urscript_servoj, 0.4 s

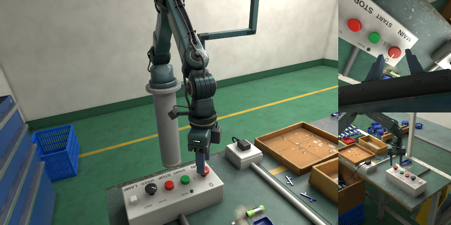R joints 8 50 84 0 46 -56, 542 -74 111, 0 0 -100, -74 67 0, 48. Camera 941 -285 490, -86 27 -44, 35 93 -9
servoj([0.1355, 0.8717, 1.4580, 0.0001, 0.8086, -0.9753])
rq_move(145)

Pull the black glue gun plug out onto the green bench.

servoj([0.1358, 0.8588, 1.4598, 0.0002, 0.8206, -0.9751])
